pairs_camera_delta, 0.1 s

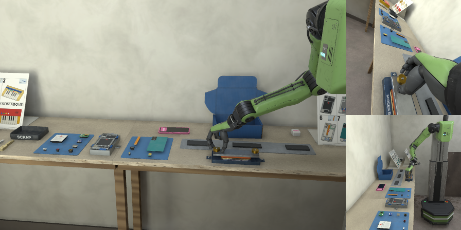R 187 139 1470, -4 92 39, -75 -28 60, 37, tips 14 21 124, 24 73 125, 6 73 125, -10 41 66. Base. Camera 675, 0 -94 -34

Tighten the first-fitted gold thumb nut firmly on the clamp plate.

position x=+0 y=+0 z=+1 rotation rx=-0.1 ry=+0.2 rz=+0.1 grip=-8 thumb thumb_x=+1 thumb_y=+4 thumb_z=+0 index index_x=+0 index_y=-5 index_z=+0 middle middle_x=+0 middle_y=-5 middle_z=+0 ring ring_x=+0 ring_y=+0 ring_z=+0 | base forward=+0 left=+0 turn_left=+0.0
